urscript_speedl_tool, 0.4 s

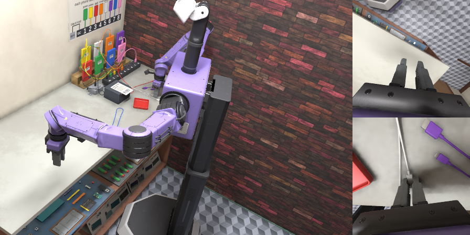R 93 1202 1818, -1 100 0, 25 0 97, 11. L -279 1015 976, 0 100 0, -18 0 -98, 24. Base. Camera 1215, 11 59 80, 98 -18 0

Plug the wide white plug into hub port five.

speedl(in_tool([0.007, -0.027, -0.029, 0.00, 0.00, 0.23]), a=5) # right
rq_move(255) # right
speedl(in_tool([0.000, 0.000, 0.000, 0.00, 0.00, 0.00]), a=5) # left
rq_move(190) # left
set_base([0.000, 0.000, 0.000])
